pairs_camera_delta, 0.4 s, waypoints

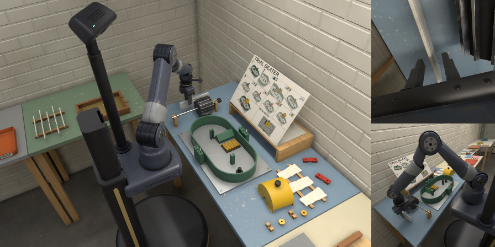R 16 -140 1871, 8 74 67, 45 57 -68, 36. Base. Camera 1212, -7 -74 -67

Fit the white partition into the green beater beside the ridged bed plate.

position x=+1 y=+5 z=+4 rotation rx=-0.1 ry=-0.3 rz=-0.3 grip=-36 | base forward=+0 left=+0 turn_left=+0.0
